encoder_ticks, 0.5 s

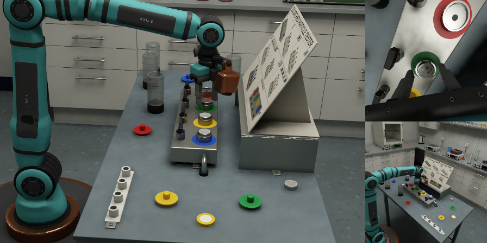R joints -36 -2 104 0 78 54, 527 333 92, 0 0 -100, 31 95 -1, 54. Base. Camera 1331 -956 753, -51 74 -44, 81 58 2
1643,2026,3228,2046,2940,2661,54,0,0,2048

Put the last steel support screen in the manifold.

1668,2023,3191,2046,2980,2631,54,0,0,2048
